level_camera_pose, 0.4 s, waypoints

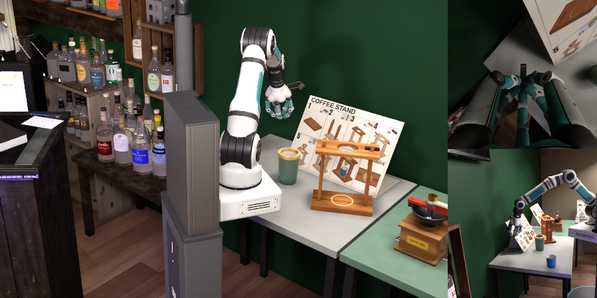R 243 924 2250, 15 97 21, -72 26 -65, 12, tips 0 -17 146, 18 -4 145, 7 9 146, -8 11 144, -11 -3 146. Base. Camera 1110, 0 43 90, 100 -1 0
R561731813515597521428526435012t500500500i500500500m500500500r500500500l500500500 B500500500

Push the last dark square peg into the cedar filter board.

R568716789515596523423526442000t500502499i497496499m492496496r500499500l504504497
